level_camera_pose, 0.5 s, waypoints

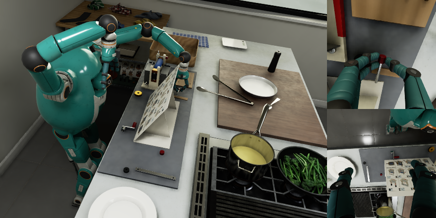R -164 673 1042, 0 100 0, 18 0 98, 126, tips 0 -75 146, 12 74 147, -12 74 147. L 211 1034 1520, -1 100 0, 100 1 -9, 10, tips 0 16 145, 12 -12 146, -12 -11 146. Base. Camera 1078, 6 62 78, 99 -10 0
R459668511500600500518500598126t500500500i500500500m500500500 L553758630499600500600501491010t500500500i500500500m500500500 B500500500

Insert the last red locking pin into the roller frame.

R459668510 L548746630499600500582500442000t500484493i500513495m500511496
